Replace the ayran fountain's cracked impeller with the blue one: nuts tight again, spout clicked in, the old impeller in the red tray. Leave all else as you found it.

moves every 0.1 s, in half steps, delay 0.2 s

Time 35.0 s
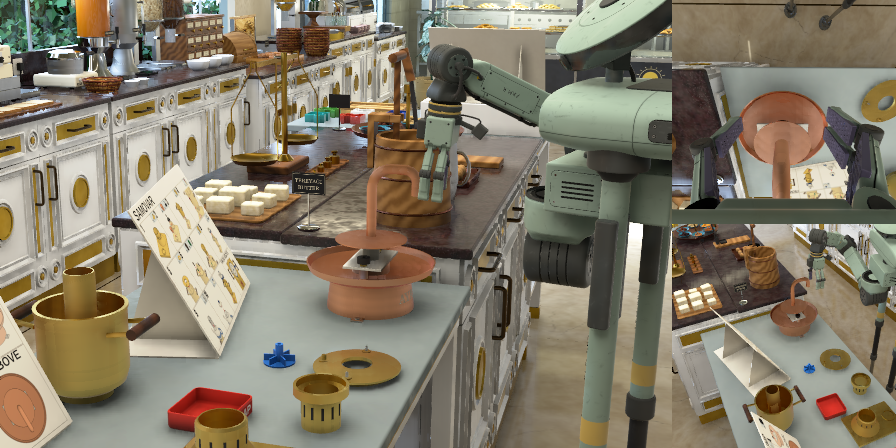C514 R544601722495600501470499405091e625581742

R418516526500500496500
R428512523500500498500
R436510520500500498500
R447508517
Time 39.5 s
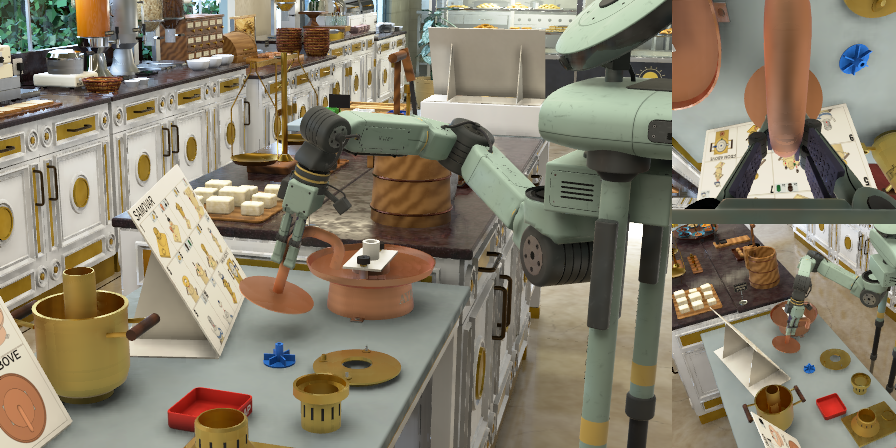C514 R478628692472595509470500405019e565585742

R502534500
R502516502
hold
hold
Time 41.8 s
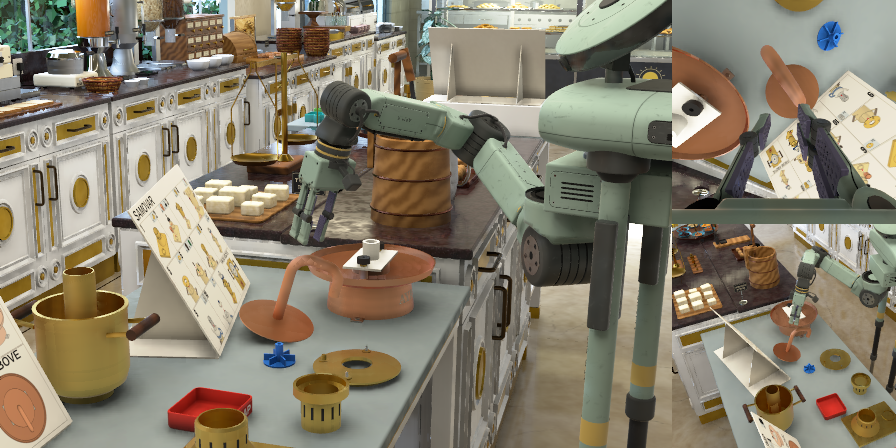C514 R490613694476597507413482455034e575577742

R520504522476602500500e522496504
R520502520476602500500e526488502
R520502520478602500500e516502504
R520502520480602498500e518498502
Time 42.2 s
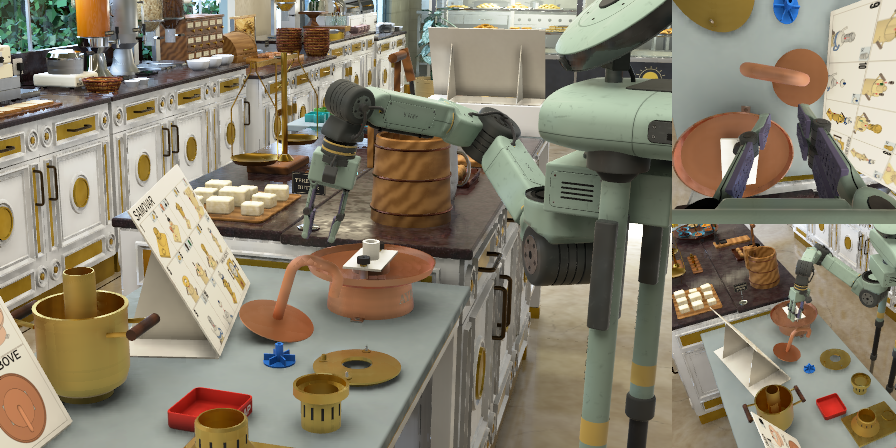C514 R494613699480598506408479532034e580576743

R520502520482600500500e518500502
R520502520484602500500e518502504
R520504520482602498500e524488498
R520502520484602498500e518498502
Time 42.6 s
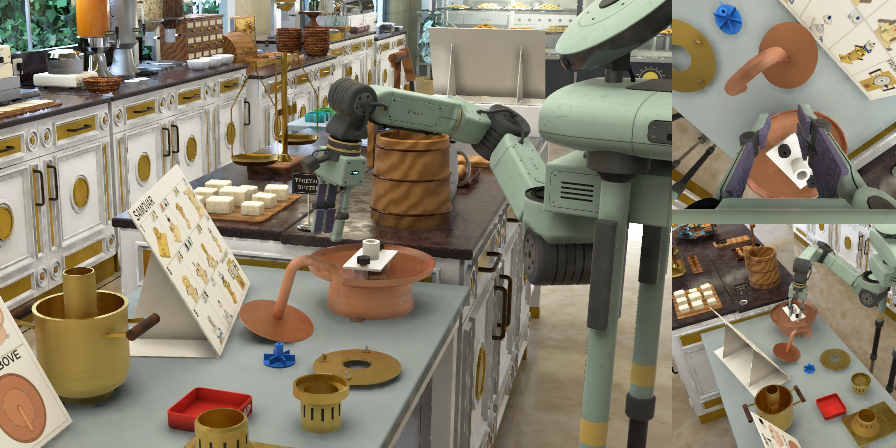C514 R499614703485599505459489590034e584577744

R520500518486602497500e516500502
R520502520488604497500e518498500
R520502520490604497500e518496500
R520502518490604497500e522490498
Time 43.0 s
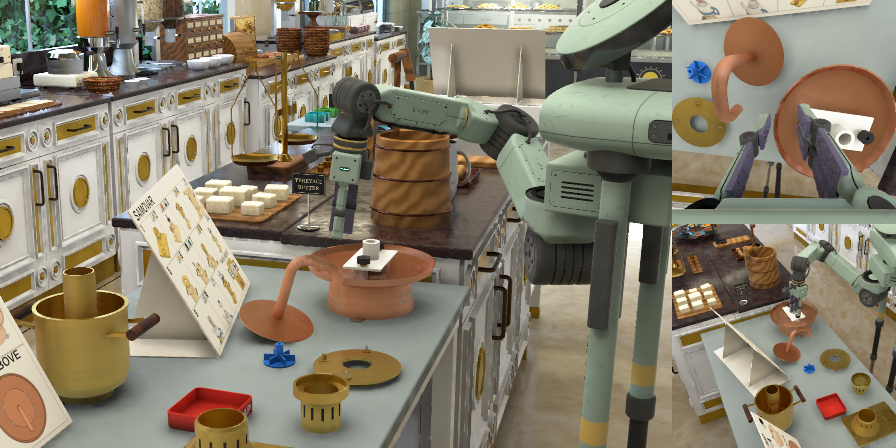C514 R503614708490599503535501594034e589576744

R520502520490604497500e518498500
R520502520491602495500e516498498
R520502520493604495500e516498500
R520502520495604494500e516494498
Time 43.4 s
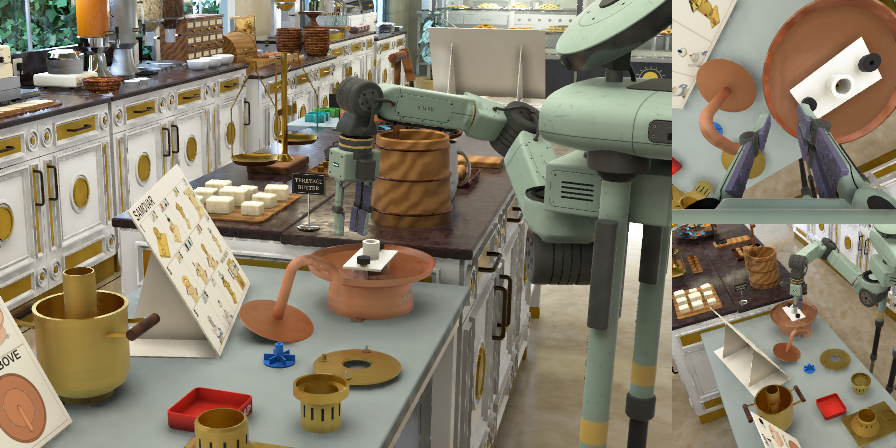C514 R508615712494600501591505541034e593575744

R518504520495600494500e514500501
R515510515498580496500e514500499
R511514509500552496500
R505508506500528498500
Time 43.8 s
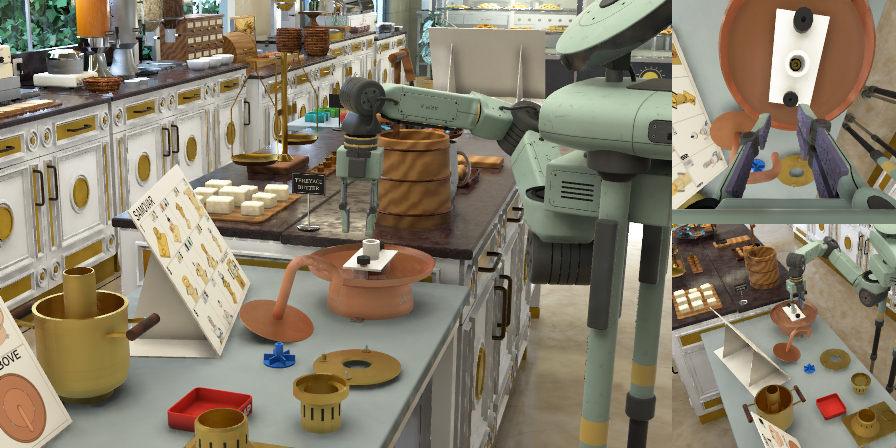C514 R512616716499600500592501462034e596575744

R500502502
hold
hold
hold
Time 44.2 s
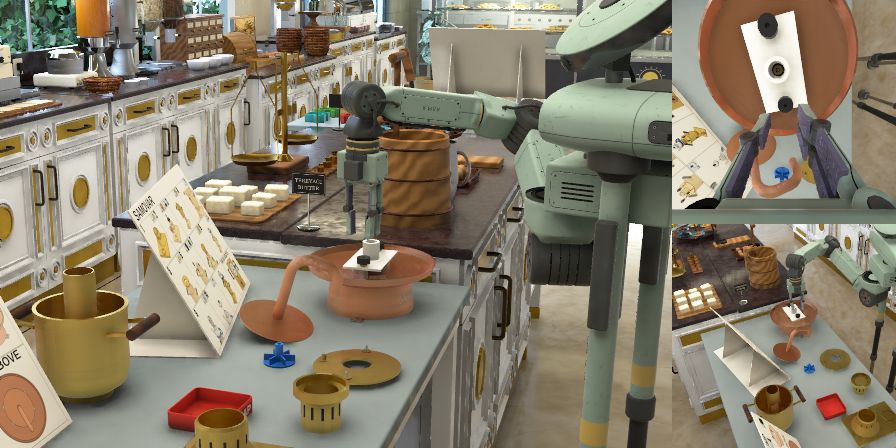C514 R513617717500600500587500450034e597574744

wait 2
R502522502
R507546505
R507552505
R504544504
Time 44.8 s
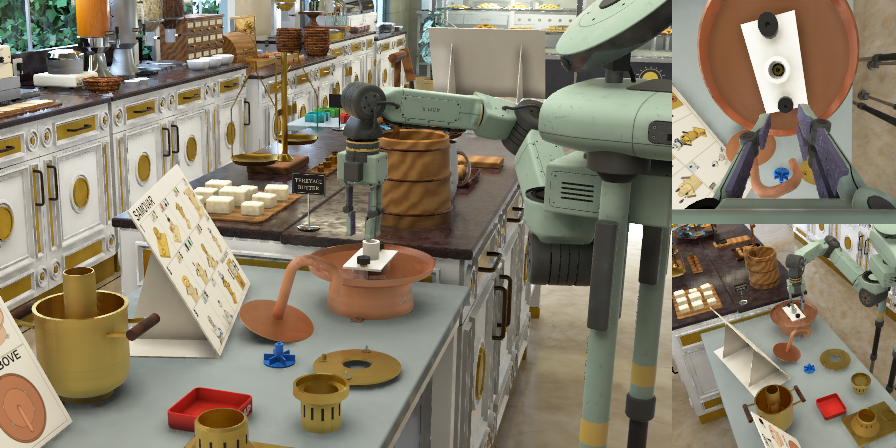C514 R513621717500600500587500451034e598576745

R502538502
R500534502
R500518500
hold
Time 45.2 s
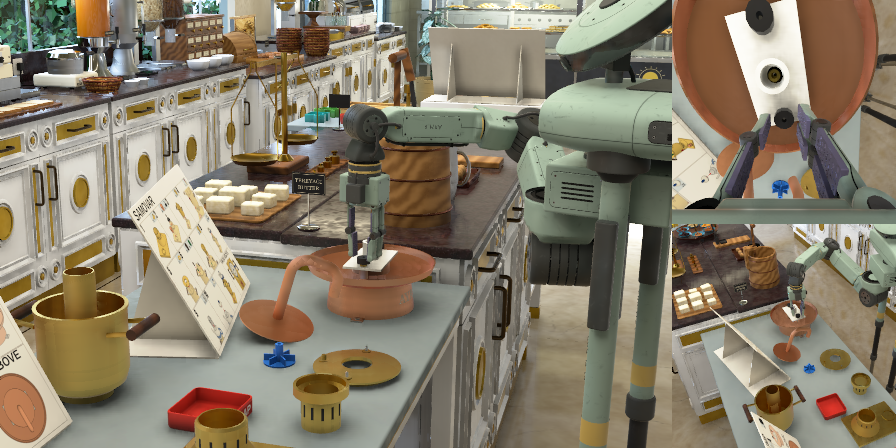C514 R514630718500600500587500451034e599579746

hold
R500500500500500500466
hold
hold
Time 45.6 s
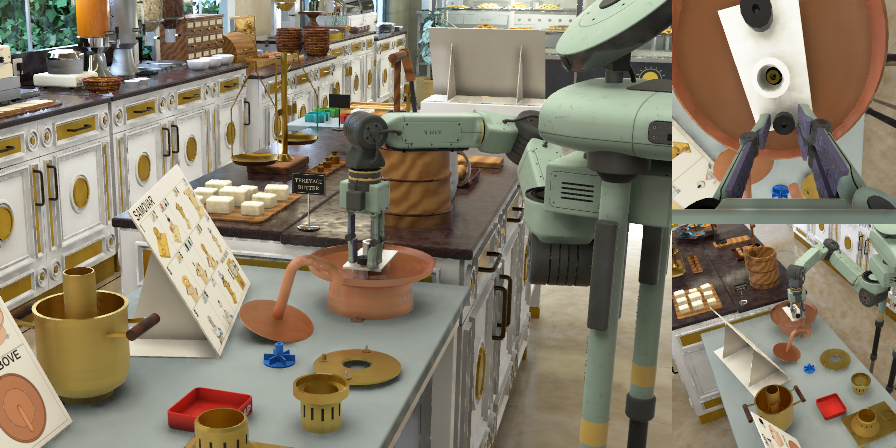C514 R514632718500600500587500451034e600579746

hold
hold
hold
hold
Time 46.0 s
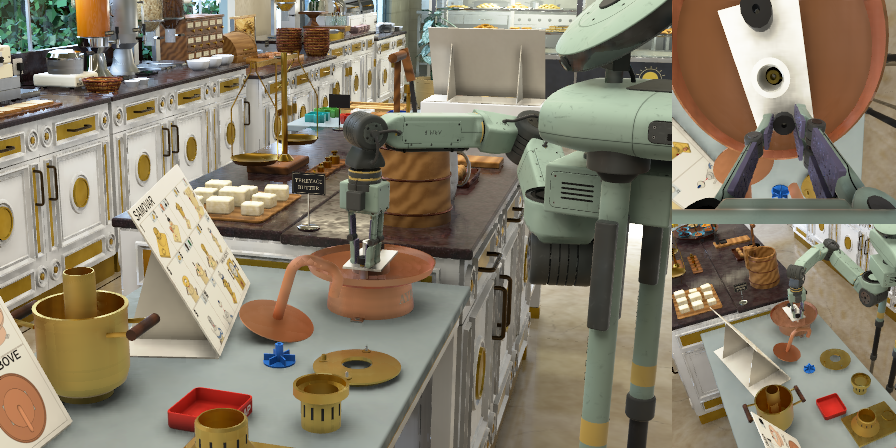C514 R514632718500600500587500451025e599579746

hold
hold
hold
R500500500500450500500e491530513
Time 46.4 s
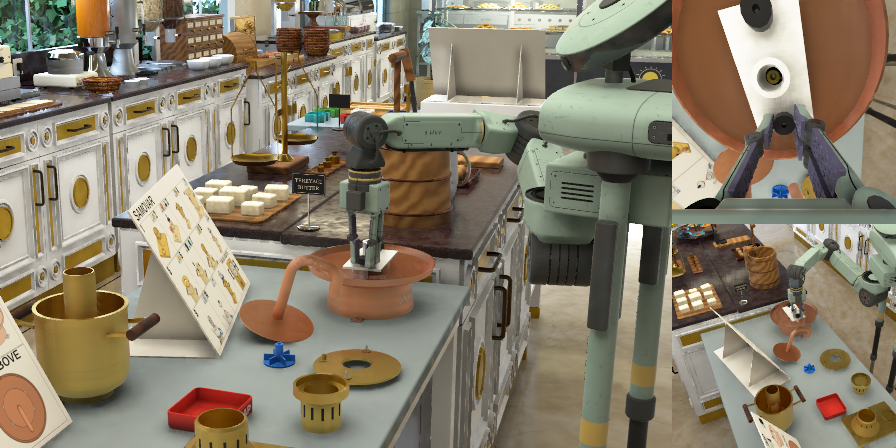C514 R514632718500600500587500451025e600579746

R500500500500400500500
R500500498500384500500
R500500498500384500500
R500500498500384500500e494514505
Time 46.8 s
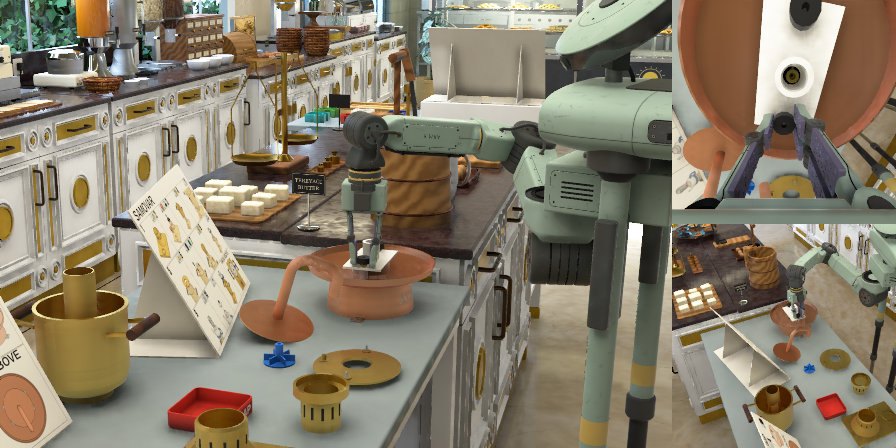C514 R514632718500600500600500508025e597587750

R502500498500382500500e502494498
R502500498500386500500e502500500
R502498498500382500500e500496498
R502498498500380500500e498502500
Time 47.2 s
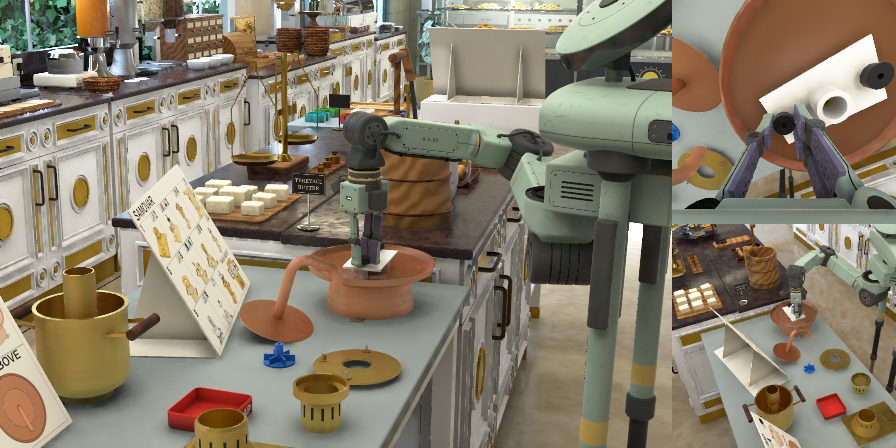C514 R514632718500600500557500582025e597589750

R504498500500382500500e502494498
R504498500500384500500e502498500
R504498500500382500500e502494498
R504498500502382500500e500502500
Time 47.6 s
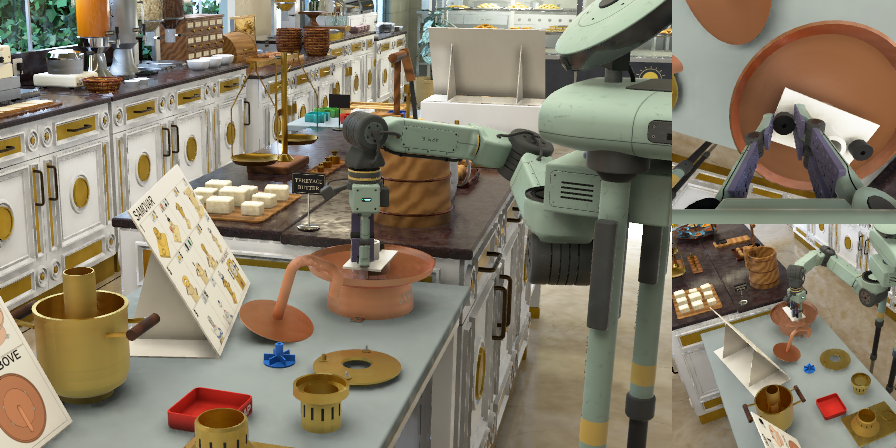C514 R514632718500600500472500596025e597589750

R504498500502382500500e502500500
R504498502500384500500e504494498
R504498502500380500500e504496500
R502500502502384500500e502502502
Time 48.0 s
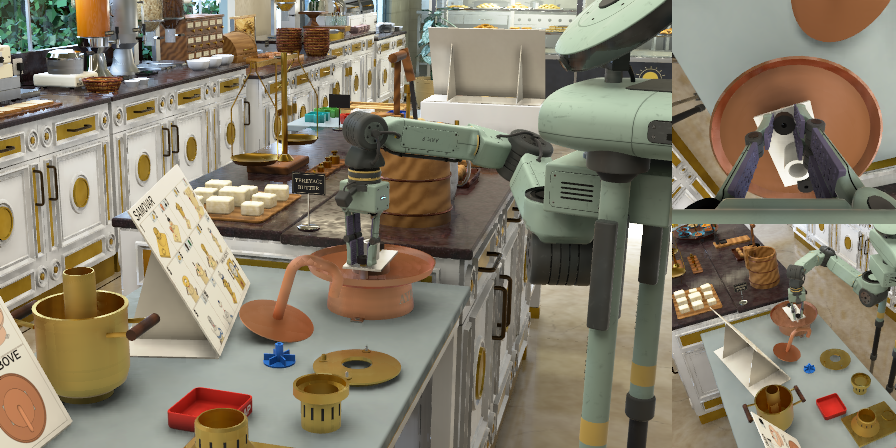C514 R514632718500600499407500537025e597589750

R502500502502382500500e498502500
R502500502500384500500e504494498
R502500504500384500500e502502500
R502500504500386500500e502500500
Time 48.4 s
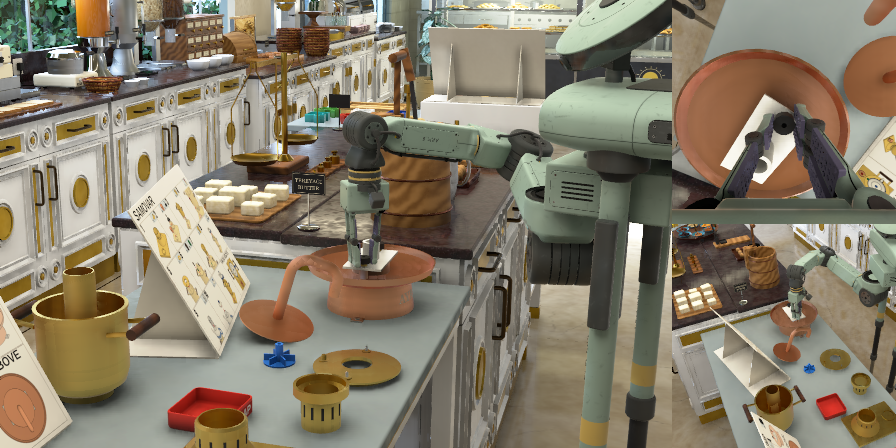C514 R514632718500600500413500450025e597589750

R500500504500390500500e500504502
R500500502500412500500
R500500502500444500510
R500500502500470500509
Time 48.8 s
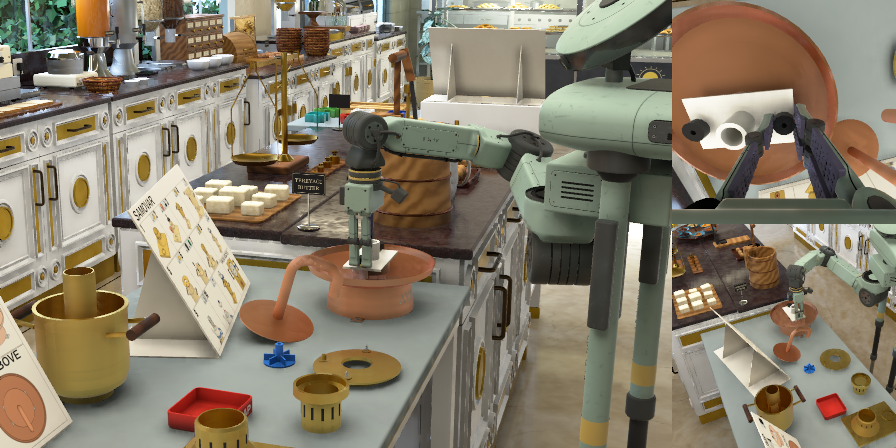C514 R514632718500600500479500402025e596591751

R500500502500496500500
R500498500500546500500
R500500500500594500500
R500500500500614500500e519450484
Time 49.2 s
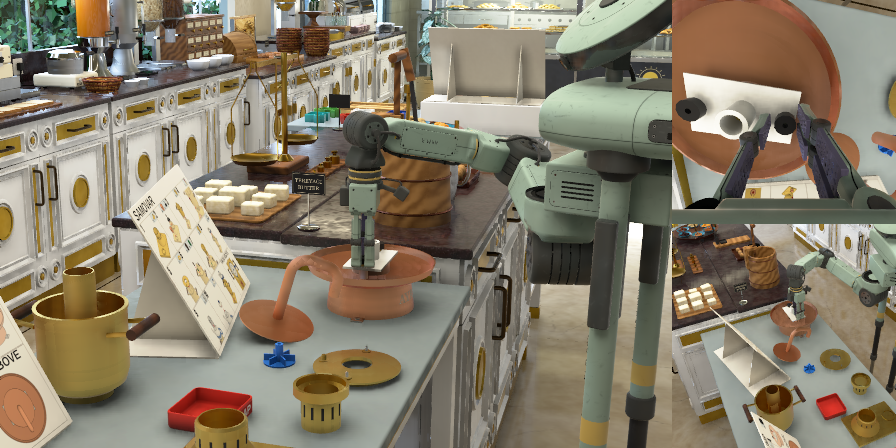C514 R514632718500600500463500407034e596591751

R502500500500616500500
R502498498500616500500e513464487
R500500500500618500500e507482493
R500500500500618500500e502500500
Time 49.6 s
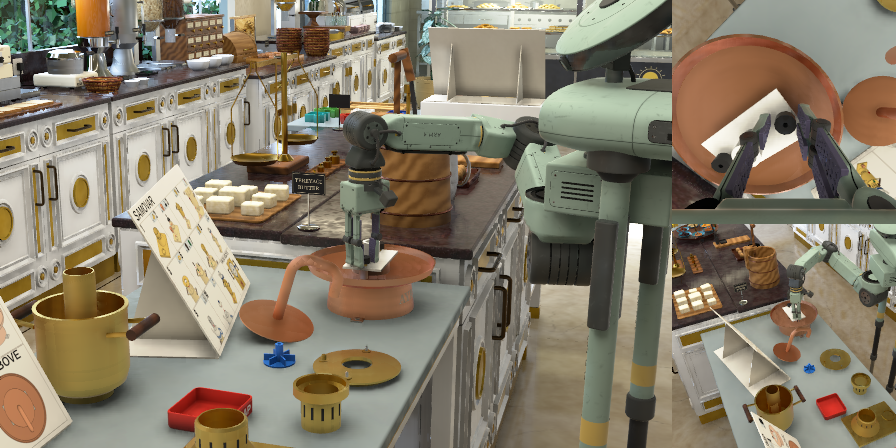C514 R515631718500600500409500459034e599581747

R500500500500616502500e504496498
R500500498500618502500e502500500
R500500498500620500500e496508504
R498500500500616500500e498500500
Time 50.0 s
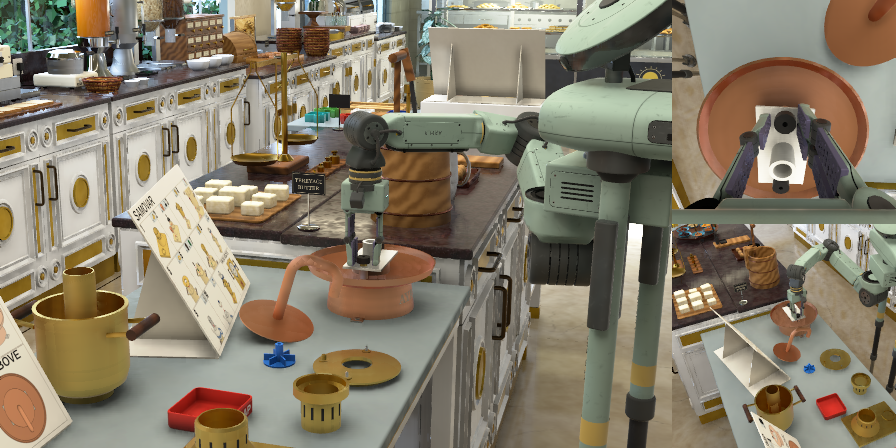C514 R515631718500600500412500547034e600580747

R498500500500616500500e498502500
R500500500500618500500e500500500
R500500500500616500500e500500500
R500500500500616500500e500500500
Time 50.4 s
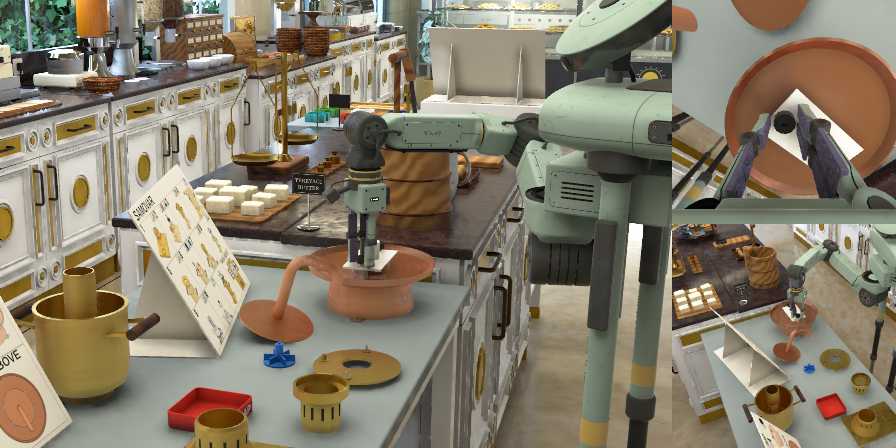C514 R514632718500600500493500600034e599581747

R498500500500618500500e504496500
R498500500500618500500e500498500
R500500500500618500500e500504502
R500500500500618500500e500506502
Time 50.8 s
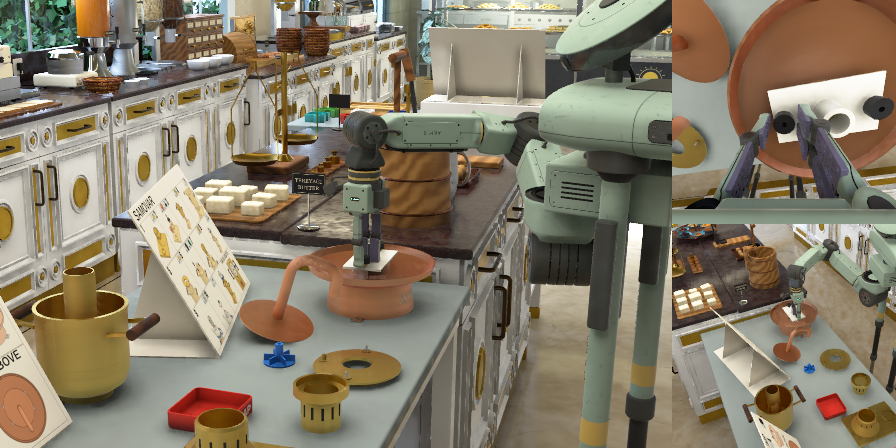C514 R514632718500600500565500576034e599580747

R500500502500616500500e500504502
R500500502500618500500e502496498
R500500500500614500500e500504502
R500500500500598500500e500500500
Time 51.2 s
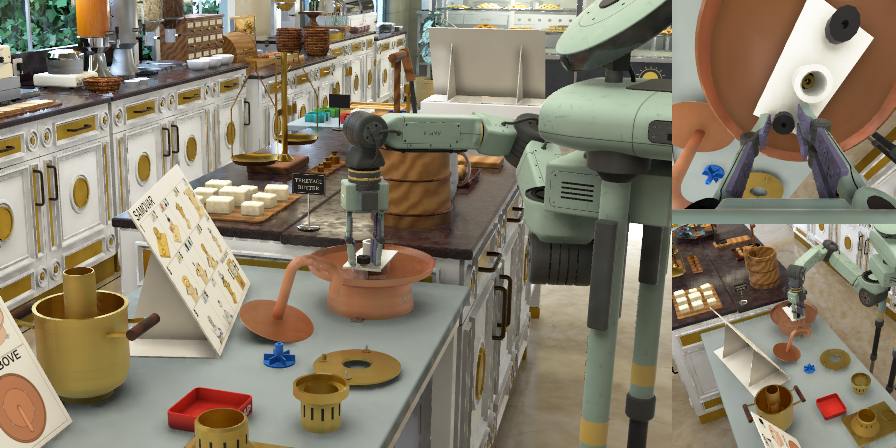C514 R514632718500600500600500496034e599580747

R500500500500576500466
R500500500500542500500
R500500500500504500500
R500500500500452500500
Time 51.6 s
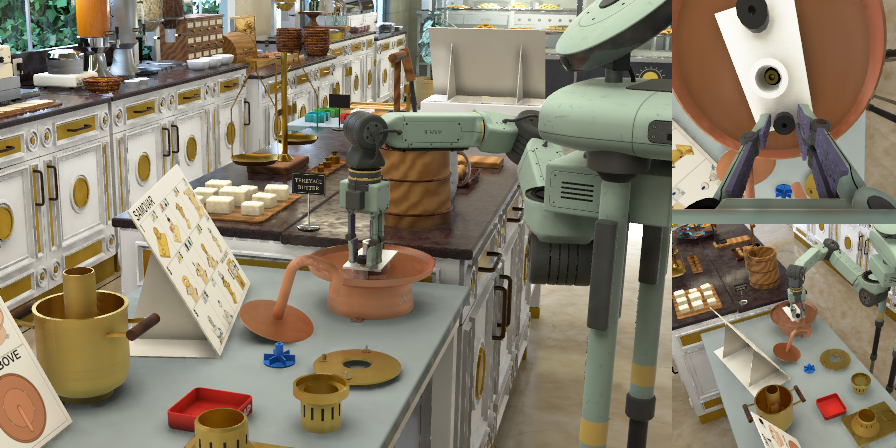C514 R514632718500600500582500443028e600578746

R500500500500408500500e486544517
R500500498500388500500
R500498498500382500500
R500498498500380500500e493520507
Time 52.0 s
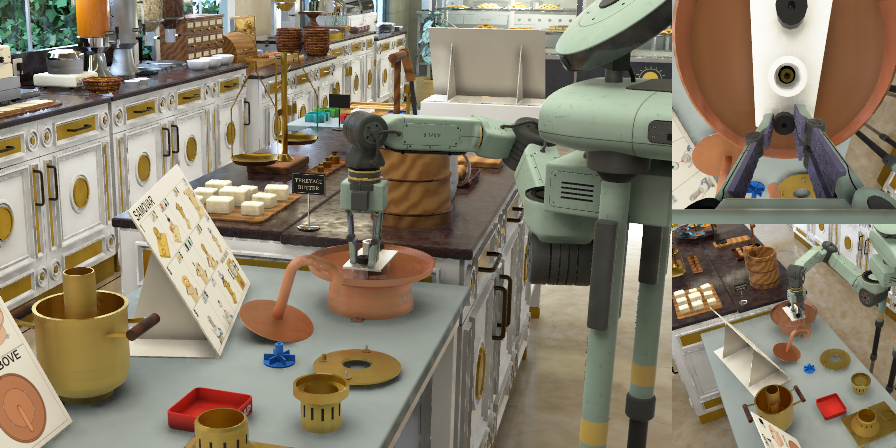C514 R514632718500600500600500497025e598586749

R502498498500380500500e496514504
R502498498500384500500e500500500
R502498498500382500500e502494498
R502498500500384500500e502494498
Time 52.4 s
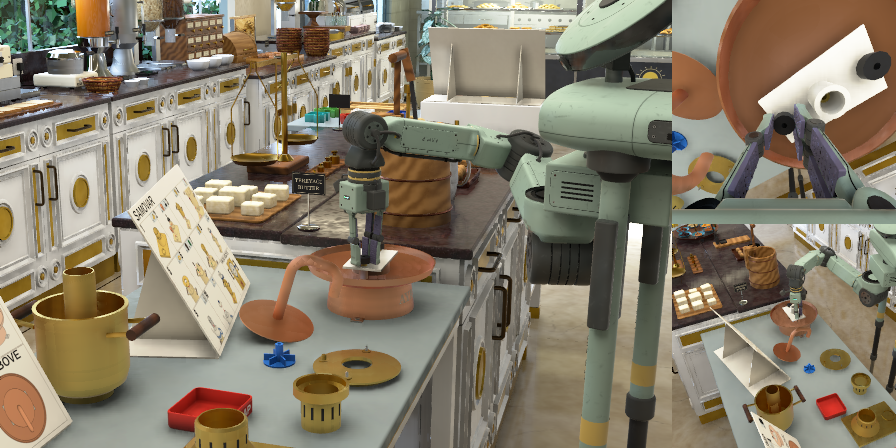C514 R514632718500600500564500577025e596589750

R504498500500384500500e504494498
R504498500500382500500e500500500
R504498500500380500500e500500500
R504498500500382500500e500502500
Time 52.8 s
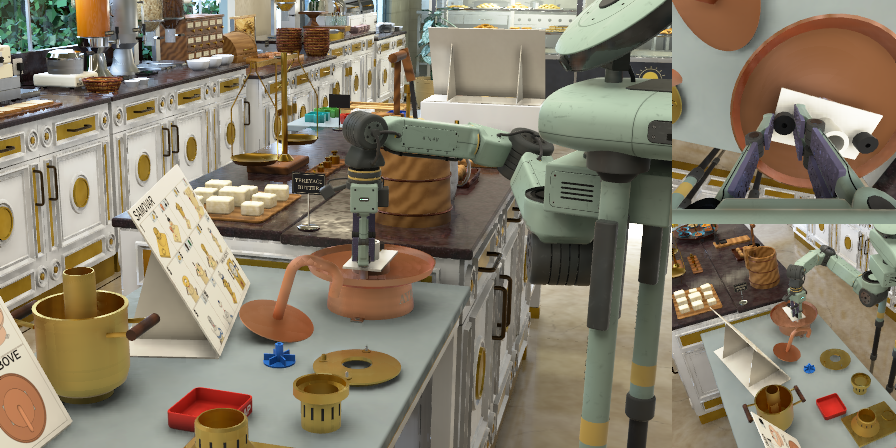C514 R514631718500600500481500598025e597589750

R504498502500382500500e504494498
R504498502500382500500e500502500
R504498502500382500500e502500500
R502498502500382500500e500502500
